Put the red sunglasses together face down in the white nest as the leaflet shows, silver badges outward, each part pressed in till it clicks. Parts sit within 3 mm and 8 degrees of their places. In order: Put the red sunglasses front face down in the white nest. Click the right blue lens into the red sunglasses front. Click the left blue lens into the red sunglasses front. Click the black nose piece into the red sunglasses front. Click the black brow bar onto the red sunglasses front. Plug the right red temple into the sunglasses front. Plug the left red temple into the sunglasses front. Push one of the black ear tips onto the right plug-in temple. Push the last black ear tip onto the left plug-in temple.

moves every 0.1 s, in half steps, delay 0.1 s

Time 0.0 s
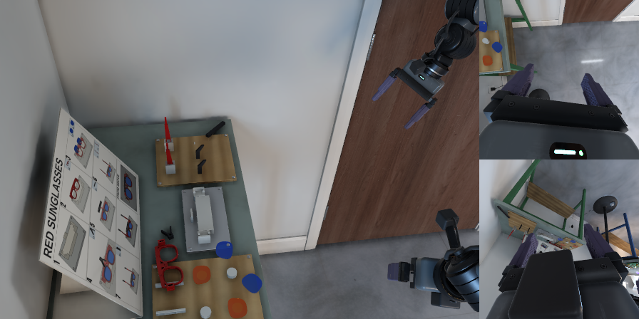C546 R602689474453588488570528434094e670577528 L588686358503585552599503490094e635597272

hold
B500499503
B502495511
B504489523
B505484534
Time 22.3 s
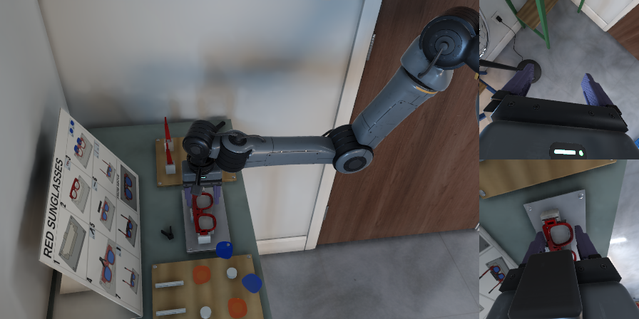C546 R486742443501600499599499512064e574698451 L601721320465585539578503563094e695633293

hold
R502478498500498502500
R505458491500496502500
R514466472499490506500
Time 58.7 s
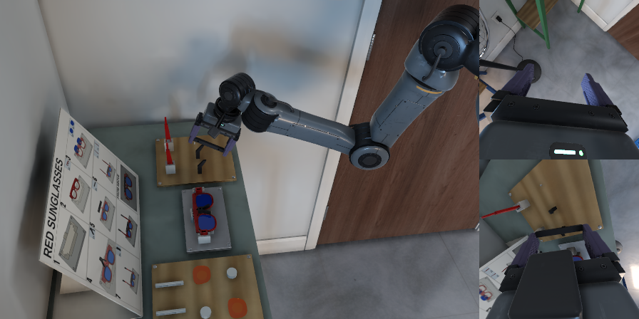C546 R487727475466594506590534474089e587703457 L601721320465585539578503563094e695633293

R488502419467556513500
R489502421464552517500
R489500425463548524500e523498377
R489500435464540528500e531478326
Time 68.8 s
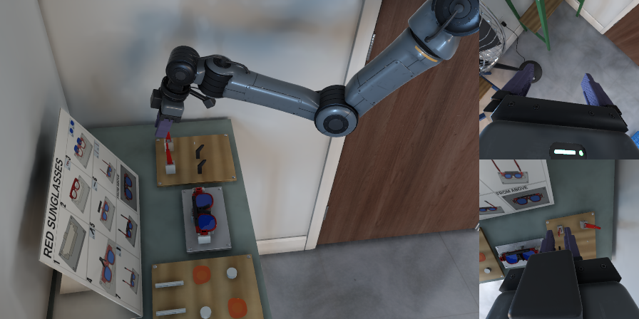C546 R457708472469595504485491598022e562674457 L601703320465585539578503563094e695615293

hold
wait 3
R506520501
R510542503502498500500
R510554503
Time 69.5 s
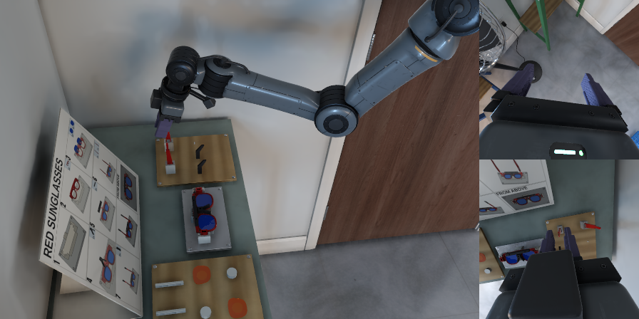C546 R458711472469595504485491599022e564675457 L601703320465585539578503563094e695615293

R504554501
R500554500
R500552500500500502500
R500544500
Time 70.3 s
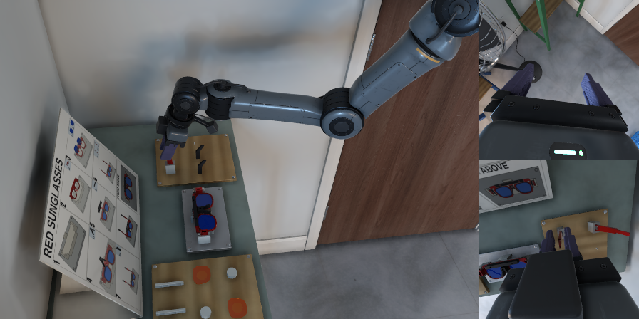C546 R459729473468595504485490598022e566676458 L601703320465585539578503563094e695615293

R500498500500500500478
hold
R500500500
hold
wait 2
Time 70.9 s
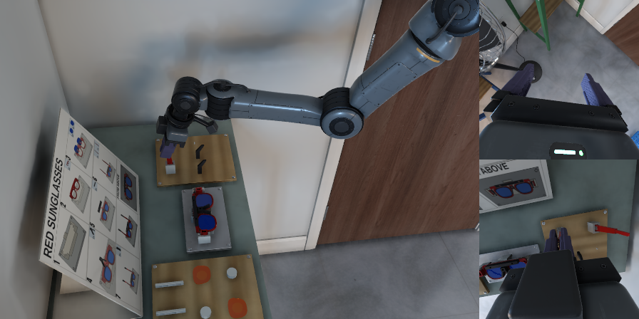C546 R459729473468595504485490598004e566676458 L601703320465585539578503563094e695615293

hold
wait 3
R500474500
R500446500
R500430500
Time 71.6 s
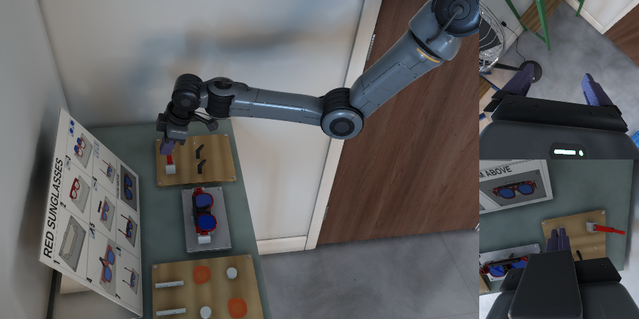C546 R459723473468595504485490598004e566676457 L601703320465585539578503563094e695615293

R502432498
R510454486
R520478473498500498500
R537496450
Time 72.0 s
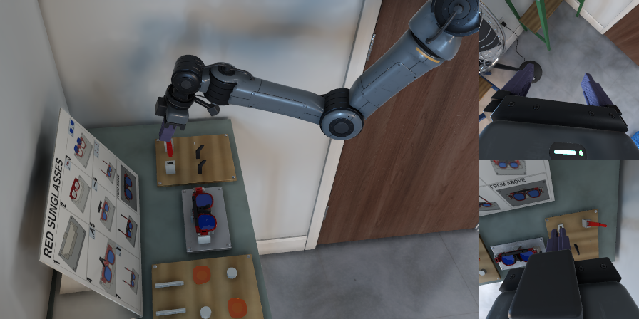C546 R461712470468595504485491598004e567677456 L601703320465585539578503563094e695615293

R551502432498500500500
R558510423496500499500
R556518425
R541522446
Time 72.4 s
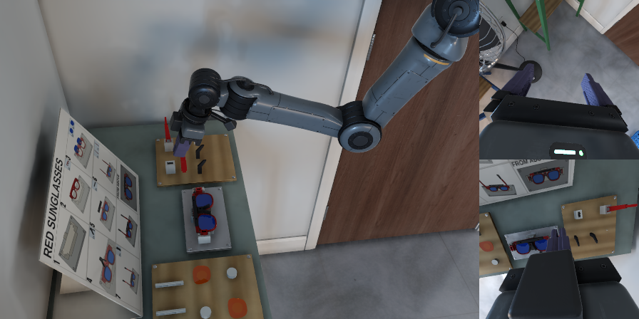C546 R472713456468595502485493599004e576681452 L601703320465585539578503563094e695615293

R524524468498500500500
R510514486
hold
hold
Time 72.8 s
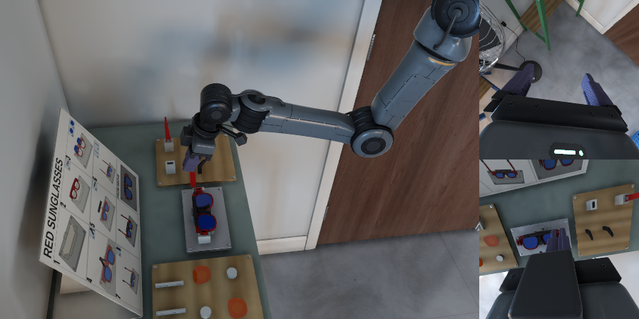C546 R476717449468595501485494599004e582684451 L601703320465585539578503563094e695615293

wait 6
R502502500
R506502501
R510502501
R510502501
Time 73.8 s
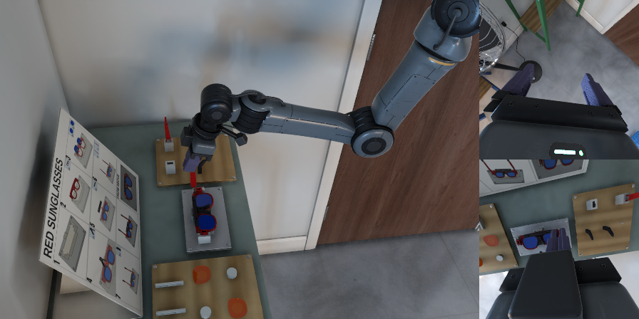C546 R477717449468595501485494599004e584684451 L601703320465585539578503563094e695615293

R510504501
R510504503500502500500
R508504503
R504508499
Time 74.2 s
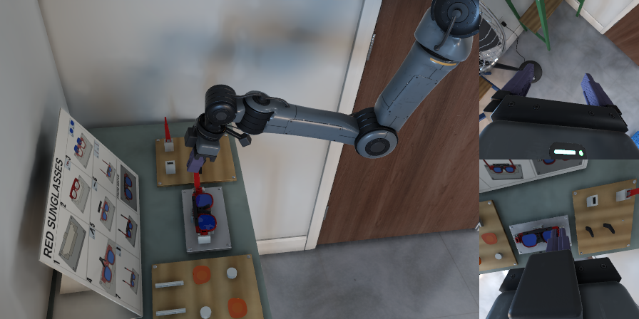C546 R480718450468595501486494599004e586685451 L601703320465585539578503563094e695615293

R502510500
R502512500
R500512500
R500510500
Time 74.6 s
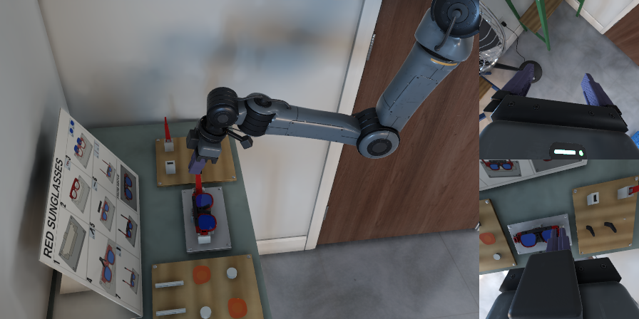C546 R480721450468595501486494599004e586685451 L601703320465585539578503563094e695615293

R500508500
R502510500
R504514499
R504520499 L502500500
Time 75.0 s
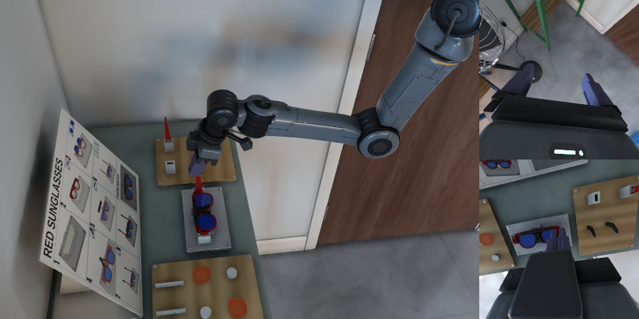C546 R480721450468595501486494599004e587685451 L601703320465585539578503563094e695615293

R506524499
R506528499
R504502499
R502502500
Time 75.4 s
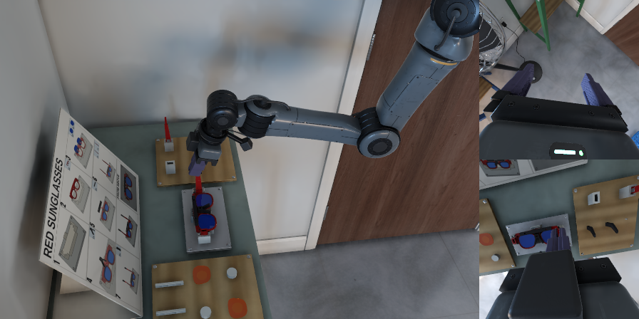C546 R480722450468595502486494599004e587685451 L600703320465585539578503563094e695615293

R500502500
hold
hold
hold
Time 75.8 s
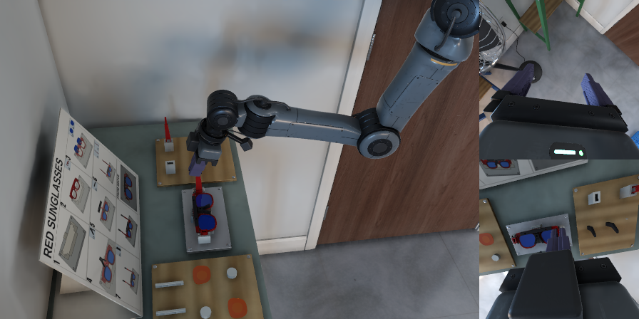C546 R480722450468595501486494599004e587685451 L601703320465585539578503563094e695615293

R500502500500500500518
hold
hold
hold
hold
